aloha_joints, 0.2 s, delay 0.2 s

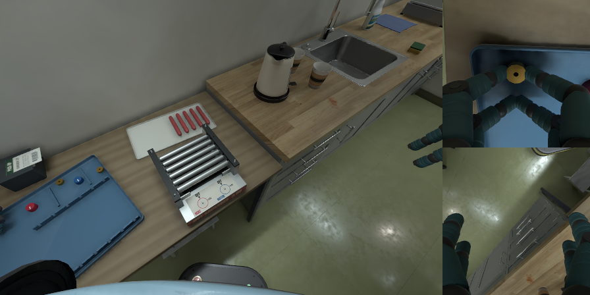R joints 107 93 -77 122 106 -115 -45, 327 -386 1071, 0 0 -100, 21 98 0, 112, tips 19 -66 131, 19 66 131, -19 66 131, -19 -66 131. L joints 80 107 -117 77 -77 56 -72, 206 675 755, 0 0 -100, 80 -60 0, 13, tips 19 15 129, 19 -15 130, -19 -4 126, -19 5 126. Torso joints 656. Base. Camera 124 7 1347, 59 5 -81, 8 -100 0
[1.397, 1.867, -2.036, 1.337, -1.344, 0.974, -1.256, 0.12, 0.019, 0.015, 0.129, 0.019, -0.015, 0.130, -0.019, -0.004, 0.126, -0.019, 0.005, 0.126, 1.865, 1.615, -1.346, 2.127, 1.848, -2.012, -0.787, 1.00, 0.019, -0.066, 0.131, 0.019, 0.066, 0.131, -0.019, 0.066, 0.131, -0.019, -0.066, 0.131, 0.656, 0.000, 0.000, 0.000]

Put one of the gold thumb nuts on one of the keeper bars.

[1.358, 1.966, -1.877, 1.514, -1.447, 1.075, -1.140, 0.00, 0.019, -0.013, 0.113, 0.019, 0.026, 0.100, -0.019, 0.026, 0.102, -0.019, -0.025, 0.102, 1.865, 1.615, -1.346, 2.127, 1.848, -2.012, -0.788, 1.00, 0.019, -0.066, 0.131, 0.019, 0.066, 0.131, -0.019, 0.066, 0.131, -0.019, -0.066, 0.131, 0.656, 0.000, 0.000, 0.000]
